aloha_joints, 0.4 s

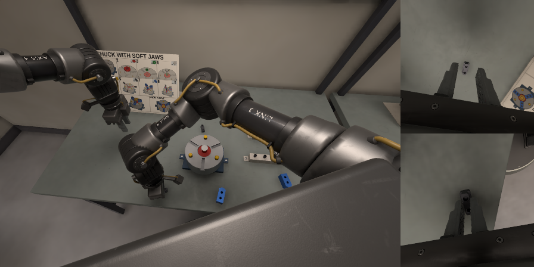R joints 78 -16 -116 93 -68 -13 117, 343 70 847, 0 0 -100, -99 14 0, 12. L joints 99 10 -123 75 -62 16 49, 602 151 972, 0 0 -100, 96 -29 0, 31. Torso joints 828. Base. Head -17 56. Camera 119 -21 1512, 54 -17 -83, -30 -95 0
[1.721, 0.182, -2.145, 1.308, -1.077, 0.280, 0.856, 0.28, 1.358, -0.275, -2.028, 1.615, -1.184, -0.223, 2.035, 0.10, 0.828, 0.000, 0.000, 0.000, -0.301, 0.970]

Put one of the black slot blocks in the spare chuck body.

[1.723, 0.181, -2.145, 1.306, -1.079, 0.283, 0.855, 0.28, 1.443, -0.206, -1.969, 1.557, -1.254, -0.085, 2.110, 0.00, 0.826, 0.000, 0.000, 0.000, -0.300, 0.970]
